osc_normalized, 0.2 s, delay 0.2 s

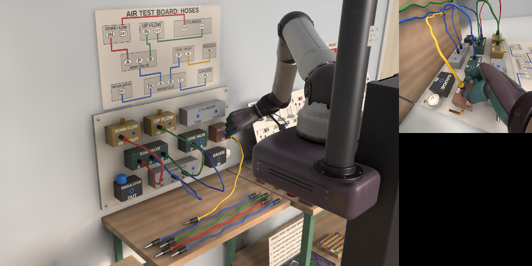R 622 -257 1051, 72 0 -69, 0 100 0, 0, tips 12 36 124, 18 59 126, 7 44 64, -10 42 57, -22 42 52. Base. Camera -405 790 1604, 71 -61 -35, -66 -75 0

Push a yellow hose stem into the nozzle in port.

[0.039, 0.002, -0.001, 0.000, 0.000, 0.000, 1.00, 0.000, 0.002, -0.007, 0.006, -0.016, -0.013, 0.000, 0.000, 0.007, 0.000, 0.001, 0.008, 0.000, 0.000, 0.000, 0.000, 0.000, 0.000]
